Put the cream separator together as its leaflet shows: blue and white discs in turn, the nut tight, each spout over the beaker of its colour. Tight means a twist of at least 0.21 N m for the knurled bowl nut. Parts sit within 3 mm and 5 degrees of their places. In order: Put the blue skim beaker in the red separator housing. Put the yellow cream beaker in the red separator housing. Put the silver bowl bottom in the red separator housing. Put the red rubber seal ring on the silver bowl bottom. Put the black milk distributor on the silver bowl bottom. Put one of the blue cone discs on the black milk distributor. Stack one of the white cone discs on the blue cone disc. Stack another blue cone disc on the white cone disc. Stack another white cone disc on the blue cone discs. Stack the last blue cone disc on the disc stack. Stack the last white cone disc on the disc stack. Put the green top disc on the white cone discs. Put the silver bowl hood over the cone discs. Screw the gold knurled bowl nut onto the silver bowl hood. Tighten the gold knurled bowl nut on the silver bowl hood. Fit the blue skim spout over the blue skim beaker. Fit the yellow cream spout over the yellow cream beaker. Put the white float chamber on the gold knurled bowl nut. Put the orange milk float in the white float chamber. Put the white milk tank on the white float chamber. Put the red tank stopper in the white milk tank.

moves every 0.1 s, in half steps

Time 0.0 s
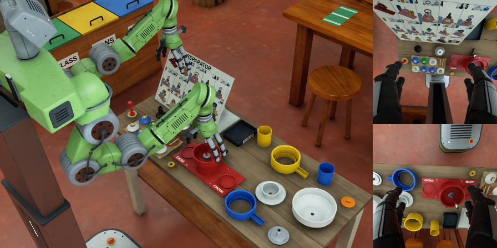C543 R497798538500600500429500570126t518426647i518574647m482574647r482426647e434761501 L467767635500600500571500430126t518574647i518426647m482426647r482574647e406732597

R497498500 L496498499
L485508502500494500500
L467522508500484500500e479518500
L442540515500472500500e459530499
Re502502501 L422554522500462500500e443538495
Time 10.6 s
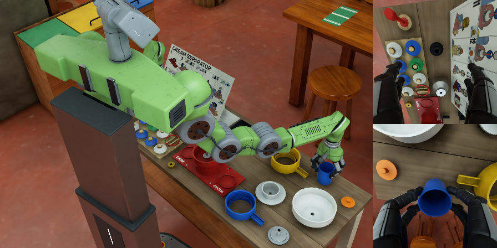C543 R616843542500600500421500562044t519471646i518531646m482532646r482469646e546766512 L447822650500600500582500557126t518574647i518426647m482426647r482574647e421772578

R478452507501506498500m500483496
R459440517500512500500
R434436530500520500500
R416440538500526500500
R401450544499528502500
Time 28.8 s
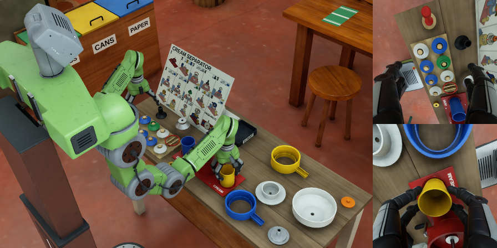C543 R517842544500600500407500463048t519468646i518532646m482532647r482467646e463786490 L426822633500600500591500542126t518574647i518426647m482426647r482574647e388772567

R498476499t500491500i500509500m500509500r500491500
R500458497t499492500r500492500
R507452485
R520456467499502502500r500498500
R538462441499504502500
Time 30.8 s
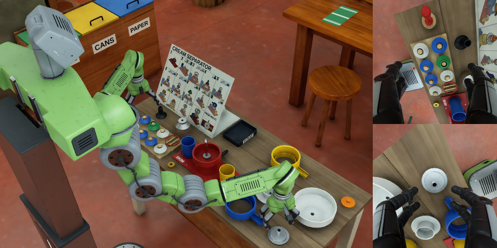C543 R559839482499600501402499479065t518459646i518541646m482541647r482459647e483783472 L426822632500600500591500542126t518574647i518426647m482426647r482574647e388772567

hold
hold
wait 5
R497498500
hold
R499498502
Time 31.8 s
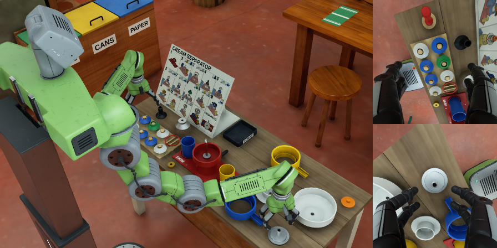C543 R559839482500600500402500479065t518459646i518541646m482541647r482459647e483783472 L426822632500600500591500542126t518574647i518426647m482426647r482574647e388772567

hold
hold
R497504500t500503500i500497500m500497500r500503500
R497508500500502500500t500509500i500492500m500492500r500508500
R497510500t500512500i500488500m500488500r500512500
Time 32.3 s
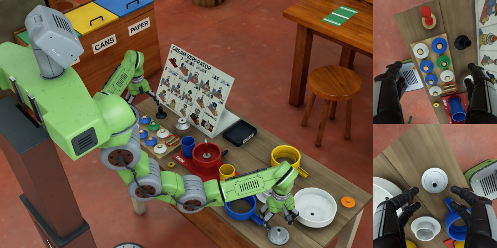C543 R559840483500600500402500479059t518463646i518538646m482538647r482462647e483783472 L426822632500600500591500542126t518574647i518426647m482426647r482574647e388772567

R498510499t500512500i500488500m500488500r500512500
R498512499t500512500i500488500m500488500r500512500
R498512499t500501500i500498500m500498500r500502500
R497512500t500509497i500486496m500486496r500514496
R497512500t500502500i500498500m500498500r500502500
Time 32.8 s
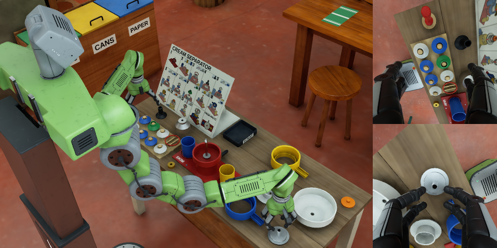C543 R559844483500600500402500480032t518476646i518524646m482524646r482476646e483784472 L426822632500600500591500542126t518574647i518426647m482426647r482574647e388772567

R499518502t500503501i500497501m500496501r500504501
R498524499t500504499i500493498m500492498r500508498
R498524499t500519492i500472488m500472488r500528488
R498520499t500503499i500496499m500496499r500504499
R497512500t500494503i500508504m500509504r500491504
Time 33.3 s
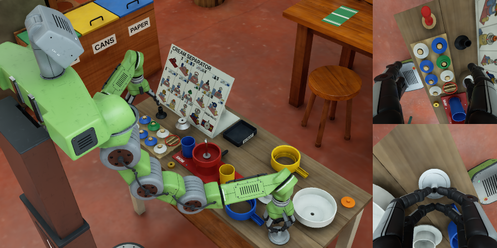C543 R559849483500600500402500480010t518486643i518512643m482507641r482494641e483784472 L426822632500600500591500542126t518574647i518426647m482426647r482574647e388772567

Rt500492504i500510505
R498502499500500500500i500507503
Rt500499501i500502501
R498498499t500504499i500496499m500497500r500503500
Rt500507499i500493499m500495500r500505500
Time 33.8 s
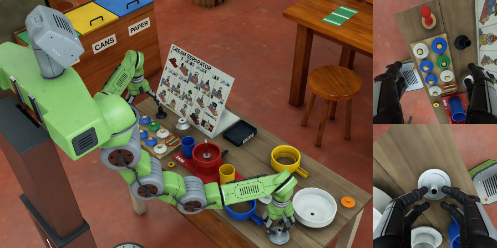C543 R559850483500600500402500480024t518480647i518520647m482519647r482481647e483784472 L426822632500600500591500542126t518574647i518426647m482426647r482574647e388772567

R497500500m500495500r500505500
Rt500505500i500495500m500495500r500505500
Rt500499500i500495500m500496500r500504500
Rt500509497i500487495m500487495r500513495
Rt500521489i500471483m500472483r500528483
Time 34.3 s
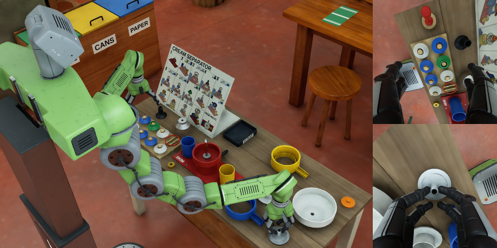C543 R559850483500600500402500480012t518485646i518513647m482510646r482490646e483785472 L426822632500600500591500542126t518574647i518426647m482426647r482574647e388772567

Rt500531481i500460471m500462472r500538472
R498496499t500529483i500462475m500469478r500531478
R496484505t500530482i500461473m500468477r500532477
R489468512t500531481i500459471m500466475r500534475
R474450533
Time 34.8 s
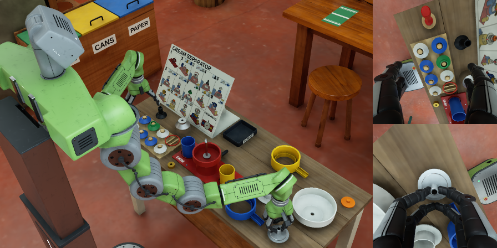C543 R558848484500600500402500480008t518487645i518512645m482505642r482495642e482785472 L426822632500600500591500542126t518574647i518426647m482426647r482574647e388772567

R460438552
R450436570
R445436579
R441438583
R441442583
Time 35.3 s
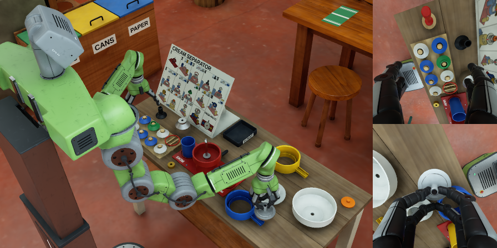C543 R546833501501600500402501480008t518488645i518512645m482505642r482496642e474784477 L426822633500600500591500542126t518574647i518426647m482426647r482574647e388772567

R439444582
R438446584
R438446587
R438448587
R438450587e485458529 Le502502501
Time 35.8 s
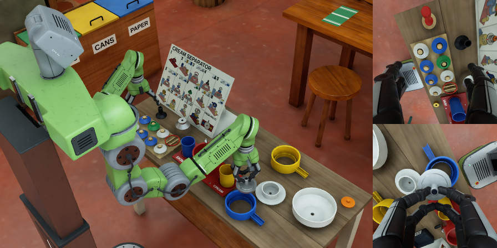C543 R531819522501600500402501480008t518488645i518512645m482505642r482496642e468779484 L426822633500600500591500542126t518574647i518426647m482426647r482574647e388772567

R437452588
R437452588
R435456587
R437454588
R437456588
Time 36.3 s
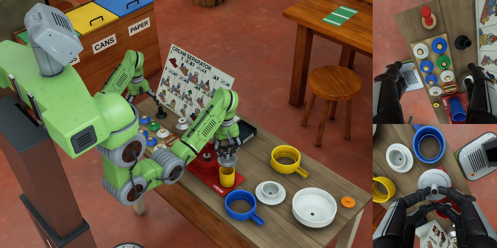C543 R515808545500600499402500480008t518488645i518512645m482505642r482496642e464769492 L426822633500600500591500542126t518574647i518426647m482426647r482574647e388772567

R435460587
R435466587
R439476582
R447486573
R461502551
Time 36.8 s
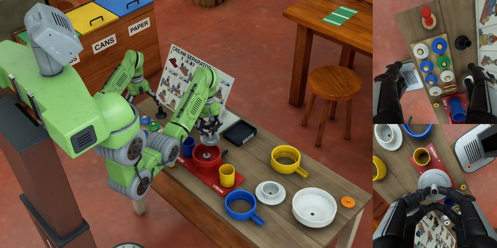C543 R500801567500600499402500480008t518488645i518512645m482505642r482496642e461761504 L426822633500600500591500542126t518574647i518426647m482426647r482574647e388772567

R477514530
R489512512
R497502500
hold
hold
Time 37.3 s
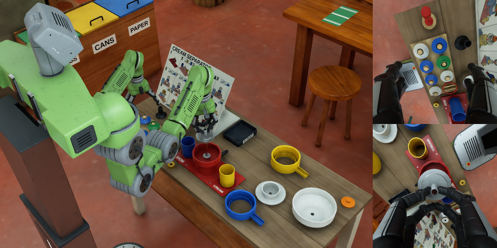C543 R496803571500600500402500480008t518488645i518512645m482505642r482496642e460762506 L426822633500600500591500542126t518574647i518426647m482426647r482574647e388772567

hold
hold
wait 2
R500498497
R501498496
hold
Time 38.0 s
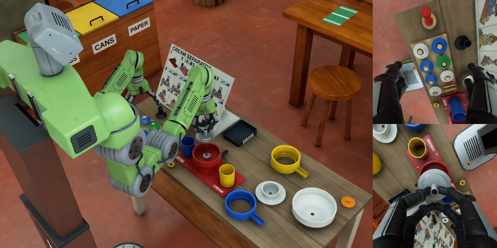C543 R497803571500600500402500480008t518488645i518512645m482505642r482496642e460762506 L426822633500600500591500542126t518574647i518426647m482426647r482574647e388772567

R500498494
hold
R500498497
R500500497
R500508497
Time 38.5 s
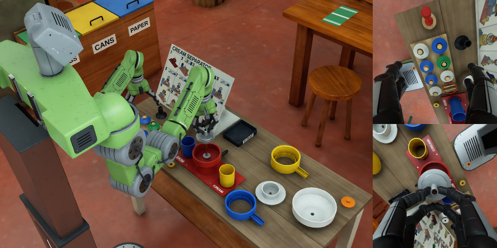C543 R497803571500600500402500480008t518488645i518512645m482505642r482496642e460762506 L426822633500600500591500542126t518574647i518426647m482426647r482574647e388772567

R500518497
R500524497
R500530497
R498540499
R498552499
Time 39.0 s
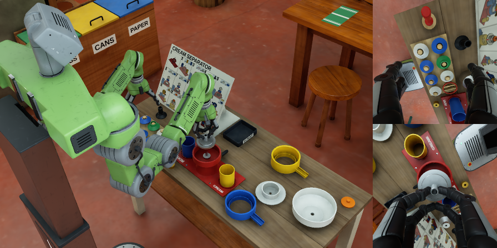C543 R497812571500600500402500480008t518488645i518512645m482505642r482496642e460766505 L426822633500600500591500542126t518574647i518426647m482426647r482574647e388772567

R500558497t501530482i499459472m500467476r500533476
R500562497
R500560497
R500556494
R500542494
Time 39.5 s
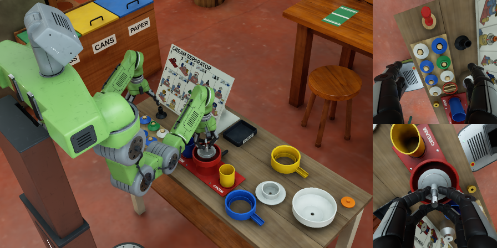C543 R497827571500600500402499479008t519488645i518512645m482505642r482496642e459773504 L426822633500600500591500542126t518574647i518426647m482426647r482574647e388772567

R500528494
R501512496
hold
hold
R500500494t499523488i500467481m500474484r500526484 L508502491500478500500t500497500i500503500m500503500r500497500
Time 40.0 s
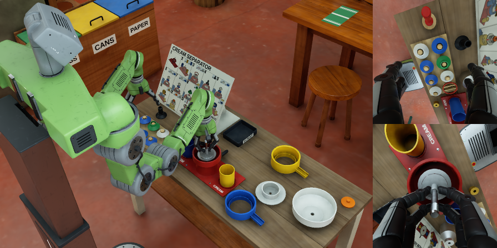C543 R497830571500600500402500479008t519488645i518512645m482505642r482496642e459775504 L426822633500600500591500542126t518574647i518426647m482426647r482574647e388772567

Rt500508497i500488496m500490496r500510496 L517506483500452500500t500492500i500509500m500509500r500491500
R500500497t500499500i500500501m500500501r500500501 L528510477500426500500t500488500i500512500m500512500r500488500
Rt501499500i500501500m500501500r500499500 L536514471500408500500t500490500i500511500m500511500r500489500
Rt500499499i500501499m500501499r500499499 L542516467500396500500t500492500i500511500m500511500r500489500
R501494496t500498500i500501499m500501499r500499499 L542518467500392500500t500494500i500511500m500511500r500489500
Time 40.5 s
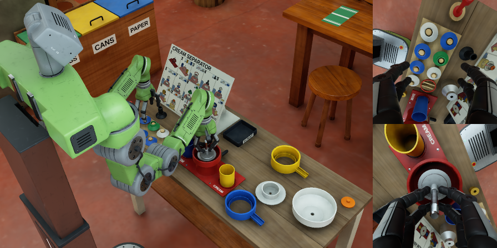C543 R497830571500600500402500480014t519485646i518515646m482507643r482493643e459775504 L435826626500600500537500593100t518559647i518443647m482443647r482557647e390777565

R500478497t500495500i500505499m500507500r500493500 L540518469500394500500t500495500i500511500m500511500r500489500
R500458497t500492501i500509500m500512502r500488502 L540518469500392500500t500494500i500510500m500510500r500490500
R500436494t500495501m500512503r500488503 L542518467500392500500t500493500i500504500m500504500r500496500
R505420486500504500500t500497500i500504500m500509502r500491502 L542520467500392500500t500492500i500503500m500503500r500497500
R513414466500510500500i500501500m500505501r500494501 L542520467500392500500t500499500i500506500m500506500r500494500
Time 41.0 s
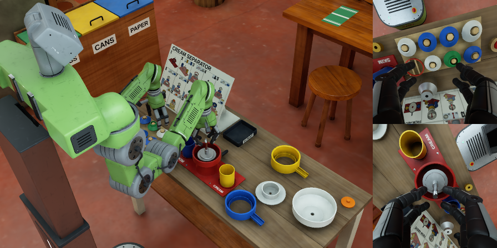C543 R498816569500600501402501481029t519478646i518523646m482520646r482480646e459771503 L446831619499600500446500584079t518549647i518453647m482453647r482547647e394783564

R523422446499514502500t500499500m500503501 L540522469500392500500t500488500i500525497m500525497r500475497
R533446425499520502500i500500501 L540524469501392498500t500499500i500501500m500501500r500499500
R542472409499526502500 L540524469501394498500t500498499i500494500m500494500r500506500
R544496401499528502500 L538526469501400498500
R545512399499528502500 L534528474500410500500
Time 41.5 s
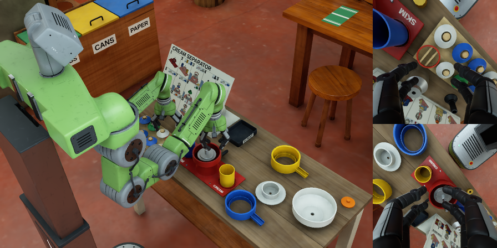C543 R507807549500600501400500501030t519477646i518523647m482523647r482477646e460766493 L456838611500600500400500508073t518545646i518456647m482456647r482544647e398787562

R544526401497528500500 L524528478500432500500
R544534403497526500500 L517524486501454498500
R540542405497526500500 L507516492500476497500
R540544408498526499500
R539546409498526499500
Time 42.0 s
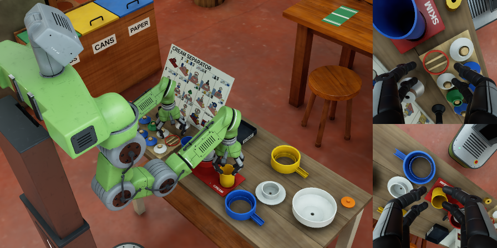C543 R519817525500600500403500525030t519477646i518523647m482523647r482477646e458772481 L459843609500600499402500479074t518545646i518455647m482455647r482545647e399788561

R539548412498524499500
R534548418498522499500
R530544428500520500500
R523534446500516500500
R516524463498510499500
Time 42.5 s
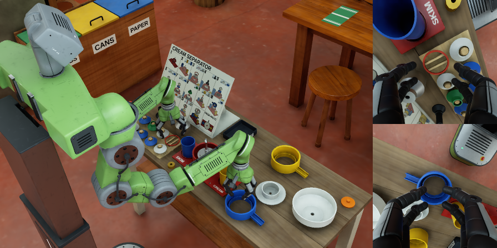C543 R527828507499600500409499541030t519477646i518523647m482523647r482477646e458778475 L459842609500600500402500479074t518545646i518455647m482455647r482545647e399788561

R506512481
R501502493500502497500
hold
hold
hold
hold
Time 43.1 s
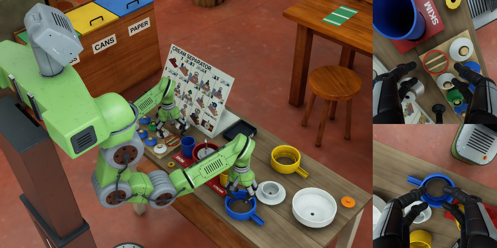C543 R527829505500600500409500542030t519477646i518523647m482523647r482477646e458779475 L459842609500600499402500479074t518545646i518455647m482455647r482545647e399788561

R499498502
R497498503
hold
hold
hold
L506480508500514500500t500497500i500504500m500504500r500496500
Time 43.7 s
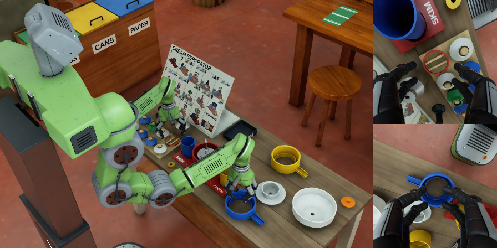C543 R527829506500600500409500542030t519477646i518523647m482523647r482477646e458779475 L459842609500600500402500479074t518545646i518455647m482455647r482545647e399788561

L514462520502530501500t500490500i500513499m500513499r500487499
L527450542502558501500t500496500i500505500m500505500r500495500
L538454557500582500500t500501500i500498500m500498500r500502500
L543464564500588500500
L539476558500582500500
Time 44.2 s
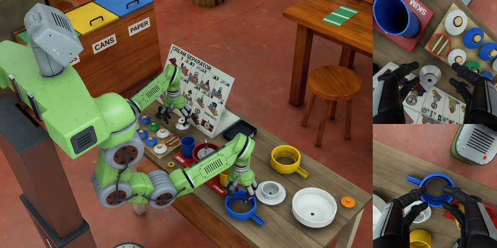C543 R527829506500600500409500542030t519477646i518523647m482523647r482477646e458779475 L467833620500600500405500532066t518542646i518459646m482459646r482541646e409780571

L529490543500564500500i500498500m500498500r500502500
L516500527501542498500
L505502512501522498500
L500500503
hold
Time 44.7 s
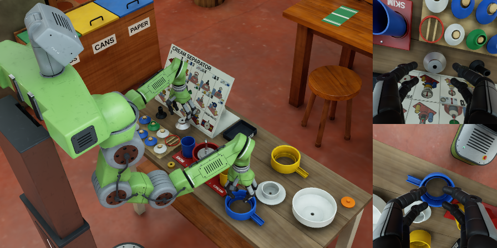C543 R527829506500600500409500542030t519477646i518523647m482523647r482477646e458779475 L471832627499600500422500562069t518542646i518457646m482458646r482542646e414774576

hold
hold
hold
hold
L498518499
L498538499
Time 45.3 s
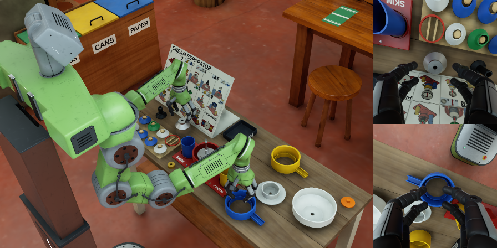C543 R527829506500600500409500542030t519477646i518523647m482523647r482477646e458779475 L471835627499600500421499562069t518542646i518457646m482457646r482543646e414774576

L497552500500498497500
L497554500
L497554500
L498548499
L497538497
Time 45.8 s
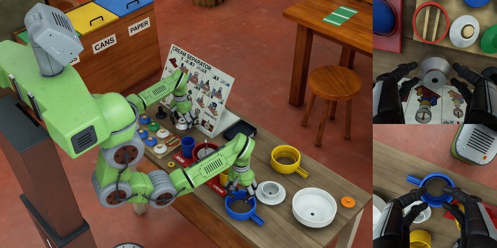C543 R527829506500600500409500542030t519477646i518523647m482523647r482477646e458779475 L472847627500600500421500561069t518542646i518457646m482457646r482543646e414776576

L497524497
L498510499
hold
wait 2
L498500499t500495500i500505500m500505500r500495500
hold
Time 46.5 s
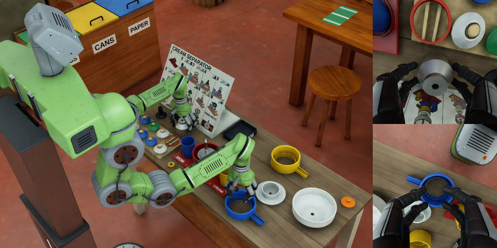C543 R527829506500600500409500542030t519477646i518523647m482523647r482477646e458779475 L472851627501600500421501561067t518541646i518458646m482458646r482542646e414777576

L497500500t500495500i500505500m500505500r500495500
Lt500500501i500505500m500505500r500495500
Lt500501500i500505500m500505500r500495500
Li500500501m500501500r500495500
Lt500496499i500505499m500505499r500495499
Lt500489499i500513498m500513498r500487498
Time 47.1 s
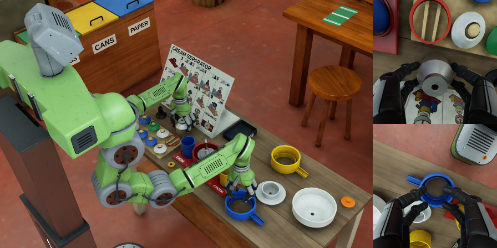C543 R527829506500600500409500542030t519477646i518523647m482523647r482477646e458779475 L471851627501600500421501561060t518539646i518463647m482463647r482536647e414777577

Lt500485497i500521495m500521495r500479495
Lt500486497i500521495m500521495r500478495
L493488505
L487478512m500520496
L477478523
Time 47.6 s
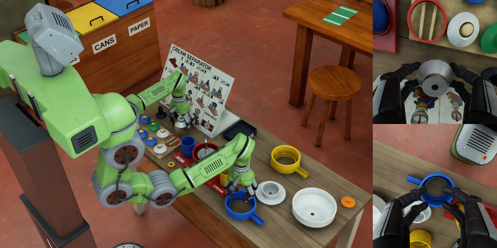C543 R527829506500600500409500542030t519477646i518523647m482523647r482477646e458779475 L470849629501600500421501561055t519536646i518465646m482465646r482535646e413777577

L471488528
L471498530
L475508526
L483514517
L489512506
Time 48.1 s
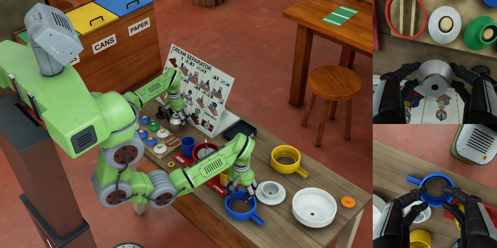C543 R527829506500600500409500542030t519477646i518523647m482523647r482477646e458779475 L464850635501600500421501561055t519536646i518465646m482465646r482535646e411776580

L496506499
L498500499
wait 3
L498500499t500493499i500510498m500510498r500489498
Lt500499500i500501500m500501500r500499500
Lt500501500i500499500m500499500r500501500
Lt500502500i500499500m500499500r500502500
Lt500502500i500498500m500498500r500502500
L498496499t500503500i500498500m500498500r500502500
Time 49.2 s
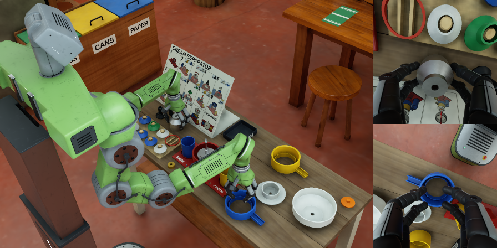C543 R527829506500600500409500542030t519477646i518523647m482523647r482477646e458779475 L464851635501600500421501561060t519539646i518462646m482463646r482538646e411776580

L498478499t500508500i500492500m500491500r500509500
L498456496502504501500t500506500m500492500r500508500
L496436486502514501500r500506500
L495426472499526502500r500502500
L495434451499546502500
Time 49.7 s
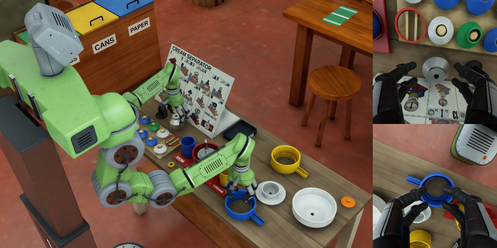C543 R527829506500600500409500542030t519477646i518523647m482523647r482477646e458779475 L464840633500600501427500568074t519545646i518455646m482455646r482545646e409777577

L492452432499564502500
L491482416499580502500
L491506410499586502500
L491526416499580502500
L492536432499566502500
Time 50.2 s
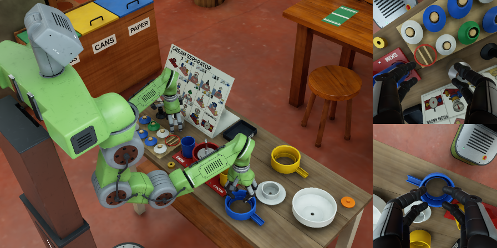C543 R527829506500600500409500542030t519477646i518523647m482523647r482477646e458779475 L462835615500600501477499597074t519545646i518455646m482455646r482545646e403783564

L494536455497544500500
L495532475497524500500
L498518490498510499500
hold
hold
